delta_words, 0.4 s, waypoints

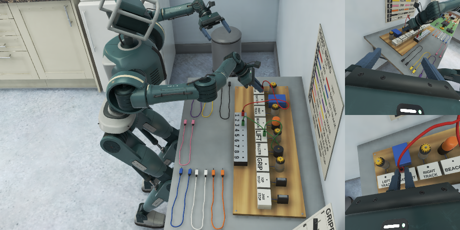R 284 1182 1427, 62 78 -7, -16 3 -99, 12. L 123 1068 1753, 43 39 -81, -88 -1 -47, 110. Base. Camera 1293, -7 67 74, 99 11 0

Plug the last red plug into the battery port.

R left 1 down 29 near 2 tipnear 2 ccw 1 tipright 3 close 12 L right 0 B500500500
